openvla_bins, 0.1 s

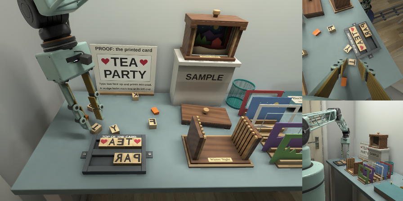R -202 60 586, 19 86 47, -49 50 -71, 47. Camera 471, 5 -80 -60

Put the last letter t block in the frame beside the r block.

128 130 129 128 128 128 68
